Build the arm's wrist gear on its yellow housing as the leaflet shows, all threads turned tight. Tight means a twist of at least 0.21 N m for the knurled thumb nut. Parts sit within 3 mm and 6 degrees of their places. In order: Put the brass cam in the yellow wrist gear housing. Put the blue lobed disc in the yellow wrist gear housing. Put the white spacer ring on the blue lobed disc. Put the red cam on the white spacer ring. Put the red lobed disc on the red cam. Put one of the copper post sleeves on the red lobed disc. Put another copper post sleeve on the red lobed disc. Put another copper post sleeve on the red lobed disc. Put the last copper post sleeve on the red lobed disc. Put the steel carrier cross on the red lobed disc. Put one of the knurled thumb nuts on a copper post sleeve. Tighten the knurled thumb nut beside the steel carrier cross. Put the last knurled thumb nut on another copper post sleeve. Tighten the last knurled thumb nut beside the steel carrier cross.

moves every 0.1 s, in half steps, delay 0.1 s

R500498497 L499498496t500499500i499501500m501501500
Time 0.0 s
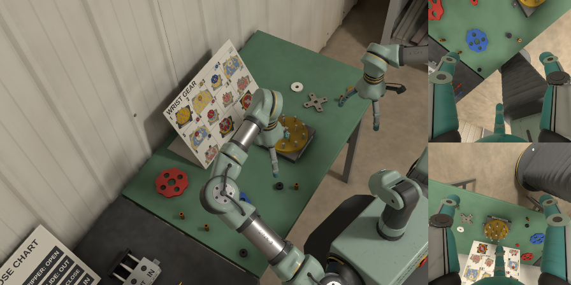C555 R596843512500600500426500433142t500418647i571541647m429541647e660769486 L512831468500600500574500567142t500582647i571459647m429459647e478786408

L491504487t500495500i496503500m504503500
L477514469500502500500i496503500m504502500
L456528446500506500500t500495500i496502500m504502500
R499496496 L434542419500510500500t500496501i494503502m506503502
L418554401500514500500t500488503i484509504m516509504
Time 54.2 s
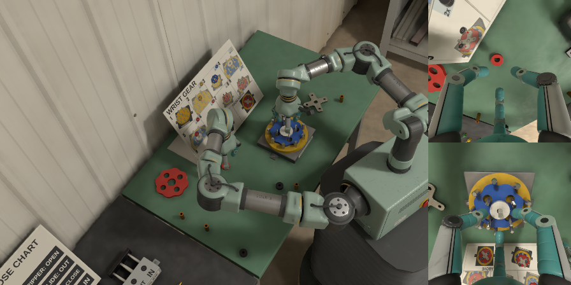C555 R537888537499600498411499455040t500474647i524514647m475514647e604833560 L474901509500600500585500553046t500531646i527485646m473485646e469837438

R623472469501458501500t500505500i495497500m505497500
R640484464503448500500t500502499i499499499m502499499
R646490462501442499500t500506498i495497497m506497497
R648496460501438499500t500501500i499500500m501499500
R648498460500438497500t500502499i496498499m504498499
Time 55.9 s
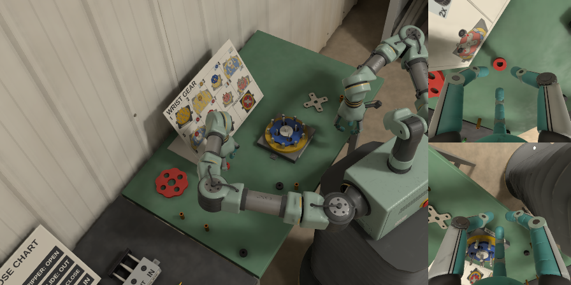C555 R588888525500600499457500410026t500479647i518510646m482510647e641832571 L473904509500600500584500553046t500531646i527485646m473485646e469839439

L503526500
L503544500
L503552500
L503548500
L504538499
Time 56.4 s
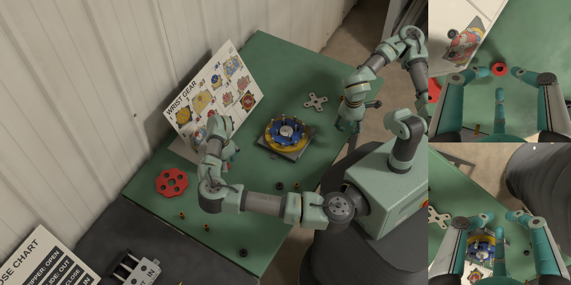C555 R588888525500600499457500410026t500479647i518510646m482510647e641832571 L473912509500600500584500553046t500531646i527485646m473485646e469843439

L503524500
L501514499
L501506499
hold
hold
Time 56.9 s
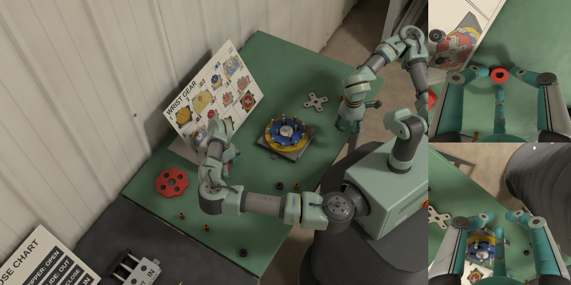C555 R588888525500600499457500410026t500479647i518510646m482510647e641832571 L473915509500600500584500554046t500531646i527485646m473485646e469845439

Lt500492500i493504500m507504500
Lt500488500i490505500m510506500
Lt500488500i490506500m510506500
Lt500497500i498502500m505503500
Lt500498498i496504497m501501498
Lt500495496i492507495m504502496
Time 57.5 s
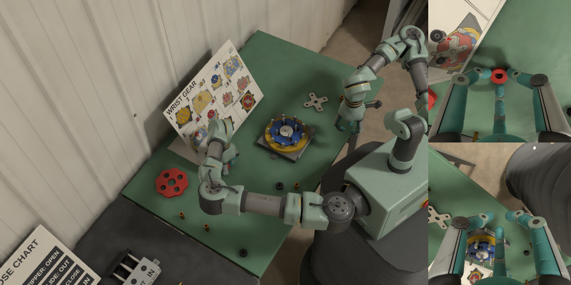C555 R588888525500600499457500410026t500479647i518510646m482510647e641832571 L473915509500600500585500553029t500523647i521487647m483490646e469845439

Lt500493496i490507495m505503496
Lt500491497i490507496m506503498
hold
Li491508496
hold
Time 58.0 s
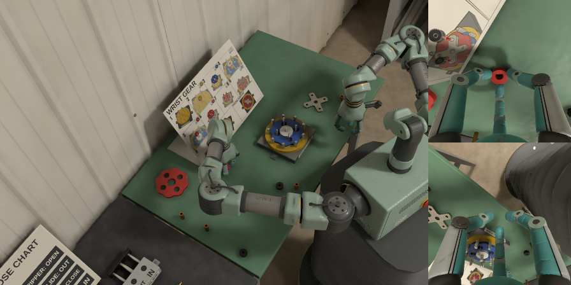C555 R588888525500600499457500410026t500479647i518510646m482510647e641832571 L473915509500600500584500554027t500523646i520487646m484491645e469845439

L501500499
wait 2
L501488499i492509496
L506474500500502500500
L525454510500506500500
L551438521500514500500
L583428535500522500500
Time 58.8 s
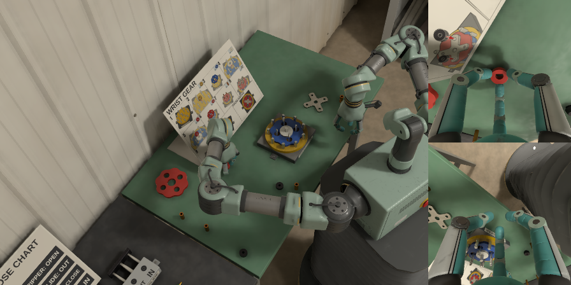C555 R588888525500600499457500410026t500479647i518510646m482510647e641832571 L475912510500600500585500552027t500523646i520488646m485491645e469842440

L610424546500530500500
L626426553500538500500
L633428554500544500500i492510496m504502498
L635432556500548500500
L638434556500550500500
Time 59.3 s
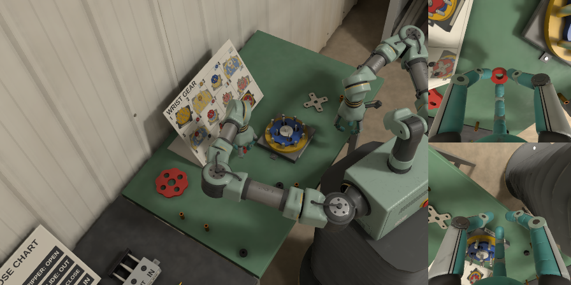C555 R588888525500600499457500410026t500479647i518510646m482510647e641832571 L496898520500600500595500532027t500523646i521488646m485491645e475834454

L639440557500548500500
L639446557500546500500
L635458556500540500500
L626472553500534500500
L597496539500526500500e555508575
